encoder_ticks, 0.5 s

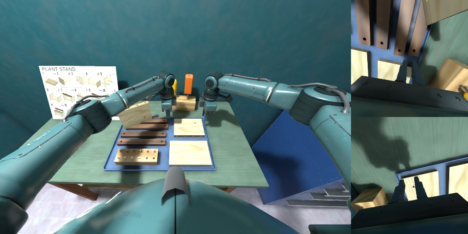R joints 84 27 -95 71 88 -80 -46, 561 -159 73, 0 1 -100, -100 1 0, 25. L joints 73 6 -74 54 69 -91 -44, 570 39 73, -1 -1 -100, 100 0 -1, 13. Torso joints 369. Base. Head 0 45. Camera 111 0 519, 71 0 -71, 0 -100 0
3001,2356,964,2850,3048,1138,1530,25,2883,2117,1206,2667,2833,1008,1545,13,369,0,0,2048,2047,2561

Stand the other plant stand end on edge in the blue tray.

2963,2354,959,2826,3027,1172,1508,25,2848,2091,1191,2644,2807,1047,1553,25,369,0,0,2048,2048,2561
